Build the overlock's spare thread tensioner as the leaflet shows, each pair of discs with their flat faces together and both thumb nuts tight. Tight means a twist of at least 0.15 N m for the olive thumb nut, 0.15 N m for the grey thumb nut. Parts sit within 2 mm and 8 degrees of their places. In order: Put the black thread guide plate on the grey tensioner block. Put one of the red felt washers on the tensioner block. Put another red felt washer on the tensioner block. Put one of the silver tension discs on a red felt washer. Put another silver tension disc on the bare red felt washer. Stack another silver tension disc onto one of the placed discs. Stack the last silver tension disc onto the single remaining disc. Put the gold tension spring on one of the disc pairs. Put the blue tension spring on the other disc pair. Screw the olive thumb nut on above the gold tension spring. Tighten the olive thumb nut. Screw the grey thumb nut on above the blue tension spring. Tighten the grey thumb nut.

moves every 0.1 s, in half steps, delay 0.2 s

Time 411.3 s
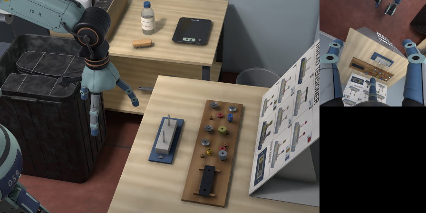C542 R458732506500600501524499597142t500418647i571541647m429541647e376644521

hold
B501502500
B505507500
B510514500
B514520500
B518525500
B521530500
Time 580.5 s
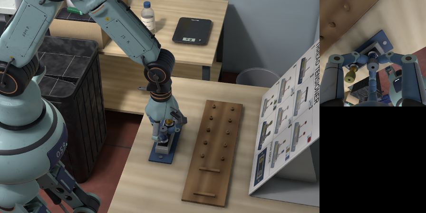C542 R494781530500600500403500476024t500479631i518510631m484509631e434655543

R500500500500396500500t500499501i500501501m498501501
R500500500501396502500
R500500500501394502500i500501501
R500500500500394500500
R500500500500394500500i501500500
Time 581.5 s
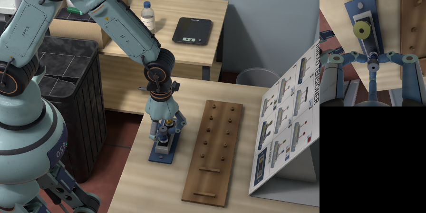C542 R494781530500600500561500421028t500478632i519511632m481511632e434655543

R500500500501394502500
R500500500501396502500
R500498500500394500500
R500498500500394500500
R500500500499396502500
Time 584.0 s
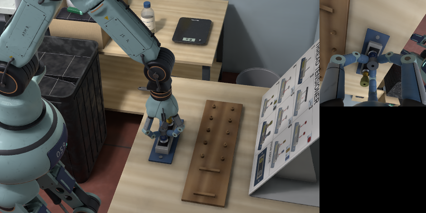C542 R494780530500600500411500546021t500481633i517510632m484509632e434655543

R498502501500598500500t500503498i496498497m503498498
R500500500499602498500t500506497i492496495m506496496
R500500500499604498500t500507496i491495494m507494494
R500500500500606500500i493496496
R499500498502604499500t500507497m507494495
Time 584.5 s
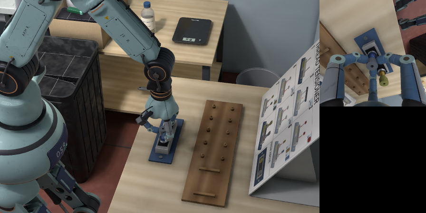C542 R494780530500600499476501597018t500481632i514509631m486509632e434655543

R499500498501606498500i494495496
R498498501499606498500
R498500501500606500500
R498500501500608500500
R498500501500606500500
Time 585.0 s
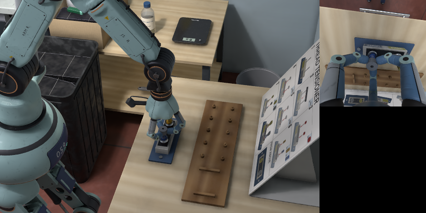C542 R494780530500600499569500573017t500482632i514509631m486509632e434655543

R498500501499604498500m507492494
R496500501499606498500
R496500501501606498500
R496500501502604499500
R497500503500604500500
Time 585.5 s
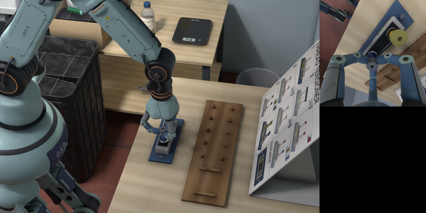C542 R495780530500600499598500480017t500482632i514509631m486509632e434655543

R497500503499604498500
R497500503499604498500
R497500503500606500500
R499500502500606500500
R499500504499606498500
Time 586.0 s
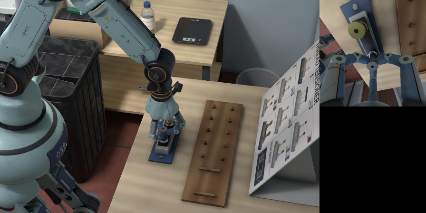C542 R494780529500600500536500407017t500483632i514509632m486509632e434655543

R499500504499604498500
R499500504499606498500
R499500504500608500500
R501500502500606500500
R501500502500606500500m506491495
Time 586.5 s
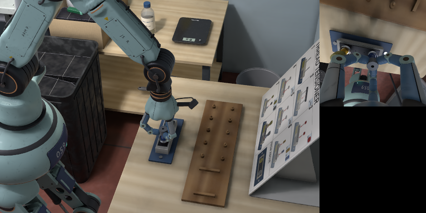C542 R494780529500600500440500420017t500483632i514509632m487509632e434655543

R501500502498604499500
R501500502498598499500
R501500502500560500500
R502500501500520500500
R502500501500504500500
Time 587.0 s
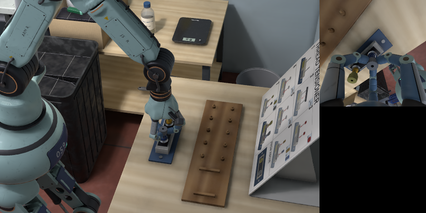C542 R494780530500600500400500501017t500482632i514509632m487509632e434655543

hold
R502500501500498500500t500505497i495496497m504494496
R502500501500490500500t500502499i498499499m501498499
R502500501500480500500t500499500i501500500m499500500
R502500501500462500500t500497500i503501500m497501500
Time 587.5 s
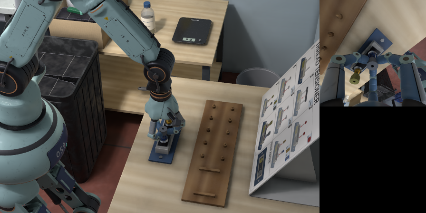C542 R494780530500600500400500504018t500482632i515509632m487509632e434655543

R501500502500442500500t500496500i504501500m497502500
R500500500498420501500
R500500500499402502500
R500500500501396502500m498501500
R500500500500396500500m498500500
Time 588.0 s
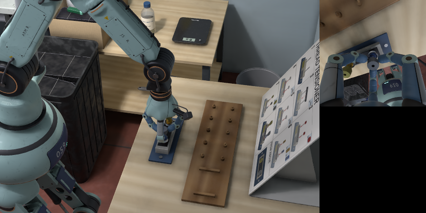C542 R494780530500600499412500452026t500478632i518511632m483511632e434655543

R500500500500394500500m498500500
R500500500501394502500
R500500500501394502500
R500500500501396502500
R500500500500394500500
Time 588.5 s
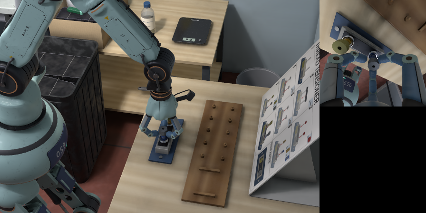C542 R494780530500600500494500400028t500477632i519511632m481511632e434655543

R500500500500394500500
R500498500501394502500
R500498500501394502500
R502500499500394500500
R500500500500394500500
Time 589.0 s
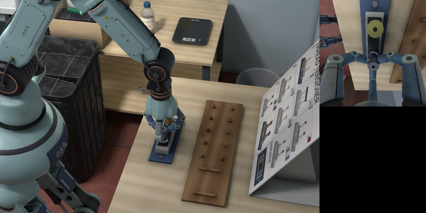C542 R494780530500600500581500441028t500477632i519511632m481511632e434655543

R500500500499396502500
R499500498499394502500
R500500500501394502500
R500500500500394500500
R500500500500396500500
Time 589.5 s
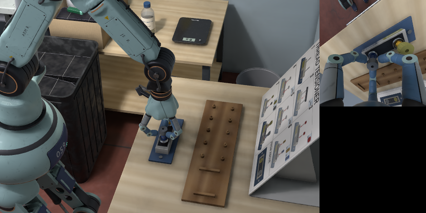C542 R494780530500600500593500537028t500477632i519511632m481511632e434655543

R500500500501396502500
R500500500501396502500
R500500500500394500500
R500500500500394500500
R500500500498394501500
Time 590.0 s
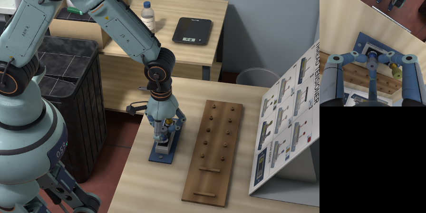C542 R494780530500600500518500598028t500477632i519511632m481511632e434655543

R500500500498396501500
R500498500501394502500
R500498500501396502500
R500500500500404500500
R500500500500438500500
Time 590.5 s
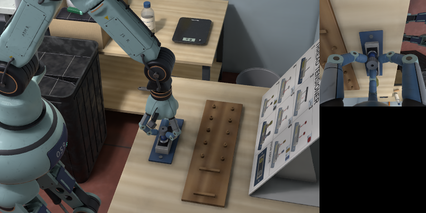C542 R494780530500600500427500568028t500477632i519511632m481511632e434655543

R500500500500478500500
hold
hold
R500500500500508500500t500505500i496498500m504498500
R500500500500520500500
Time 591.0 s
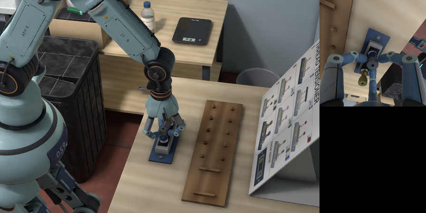C542 R494780530500600500407500536028t500477632i519511632m481511632e434655543

R500500500500538500500t500505500m504498500
R500500500500558500500t500499500i501500500m504497500
R498500501500580500500t500499500i499500500m502499500
R498502501499596498500t500502498i495498498m502498498
R500500500499604498500t500506497i492496496m505496496
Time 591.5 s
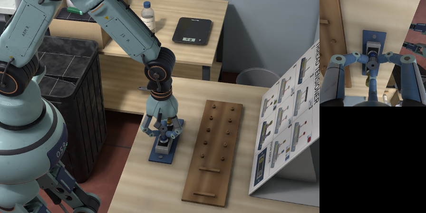C542 R494780530500600500426500567021t500480633i517509633m486509633e434655543

R502500499500606500500t500508495i491495494m507494494
R500500500500604500500t500507496i493496495
R500500500499606498500m506494495
R499498498499606498500
R499498498502606499500
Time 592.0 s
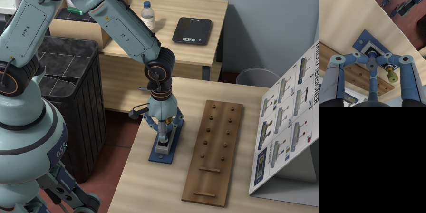C542 R494780530500600499515501599017t500482632i513508631m487509631e434655543

R498500501502606499500i495495496
R498500499499604498500
R498498499499606498500
R496498501500606500500
R496500501500606500500
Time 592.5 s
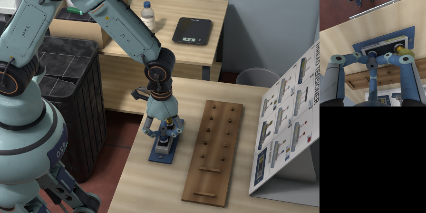C542 R495780530500600499592500540017t500482632i513509631m487509632e434655543

R496500501499606498500
R496498501501606498500m506492495
R497498503502604499500
R497500503500606500500
R497500503499608498500
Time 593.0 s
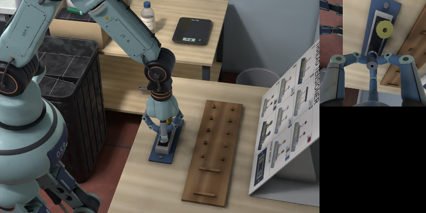C542 R495780529500600500583500444018t500482632i514509631m486510632e434655543

R497498503499606498500
R497498503500606500500
R499500504500606500500
R499500504499604498500
R499498504499606498500
